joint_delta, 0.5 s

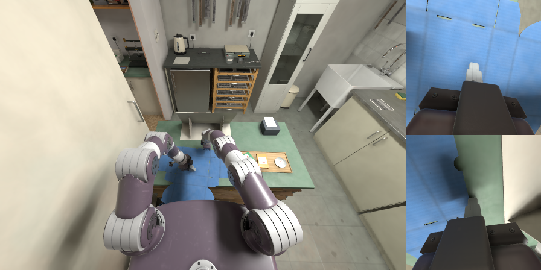R joints -18 94 3 38 -9 33 -59, 607 -36 886, 21 -3 -98, 97 -11 21, 0. L joints -3 60 51 53 57 34 -147, 429 66 890, -8 -47 -88, -99 12 2, 0. Torso joints 922. Base. Head 0 52. Camera 19 0 1791, 62 0 -79, 0 -100 0

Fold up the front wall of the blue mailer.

R495380553612493462513500 L499507500493504497496500 B500500500
